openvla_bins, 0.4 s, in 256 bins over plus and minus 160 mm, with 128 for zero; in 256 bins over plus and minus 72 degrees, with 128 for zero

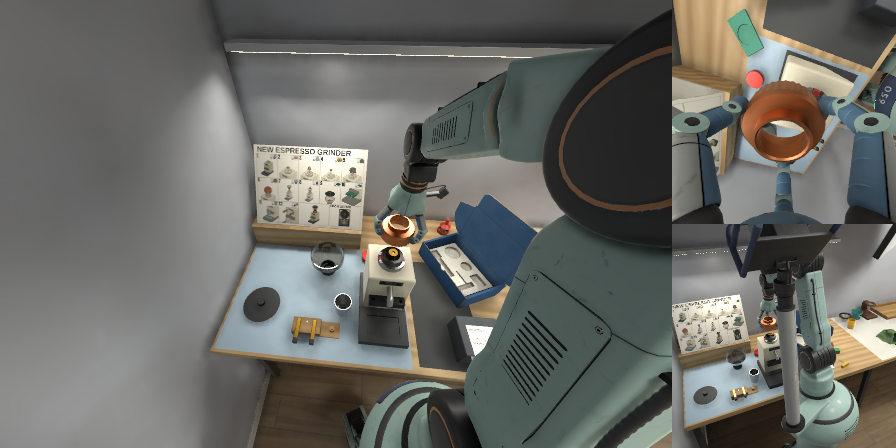R 170 12 618, -2 66 75, -31 70 -64, 85, tips 0 -52 147, 44 25 147, -43 24 147. Base. Camera 1557, 0 -69 -72

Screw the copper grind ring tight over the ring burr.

120 167 121 128 122 121 126 128 128 128 128 128 128 128 128 128 128 128 128
